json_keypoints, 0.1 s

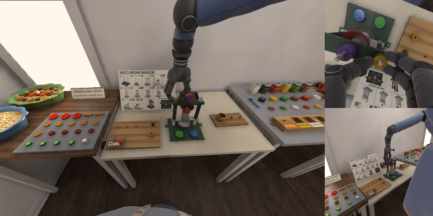R 614 -1 236, 0 1 -100, -43 90 0, 18, tips 0 -21 176, 15 20 177, -15 19 178. Head 8 42. Camera 139 8 587, 74 10 -67, 14 -99 0
{"arm": {"points": [613.1, -2.0, 356.1, 621.8, -18.3, 236.0, 605.6, 15.6, 236.2], "thumb": [0.0, -20.9, 175.6], "index": [15.2, 19.8, 177.5], "middle": [-15.2, 18.5, 177.8]}, "head": [0.139, 0.730]}

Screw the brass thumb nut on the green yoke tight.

{"arm": {"points": [611.9, -2.4, 356.9, 612.8, -13.4, 236.9, 612.4, 9.7, 237.0], "thumb": [0.0, 0.0, 166.5], "index": [15.2, 3.1, 171.3], "middle": [-15.2, 0.9, 171.4]}}
